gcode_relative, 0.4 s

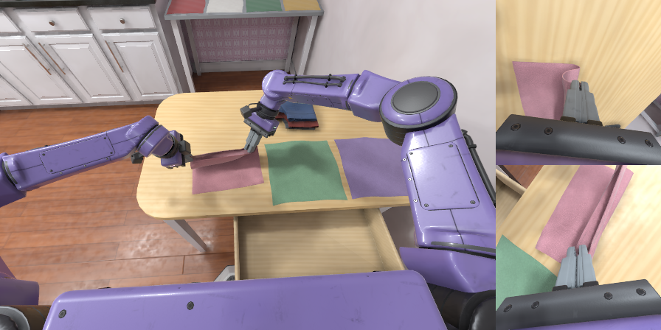R 534 -33 881, -34 38 -86, 71 70 3, 5. L 501 173 882, 34 -16 -93, 94 10 33, 2. Base. Head -3 58. Camera 119 -3 1433, 53 -3 -85, -5 -100 0

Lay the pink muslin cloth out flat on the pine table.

T1 G91 G1 X24.6 Y1.5 Z-3.3 A-5.1 B-6.5 C13.2 S2.1
T2 G91 G1 X26.9 Y3.8 Z0.3 A-1.9 B5.3 C-0.5 S0.0
